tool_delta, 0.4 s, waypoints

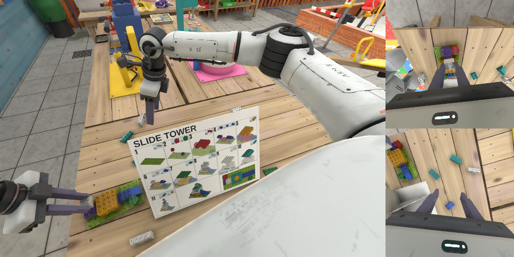R -150 416 420, -21 98 2, 8 0 100, 70. L -342 524 133, 34 92 18, -46 0 89, 31. Base. Head -29 50. Camera 611, 0 77 64, 100 0 0

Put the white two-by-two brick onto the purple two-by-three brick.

R500500500500500500500 L504497508501499501490 B500500500
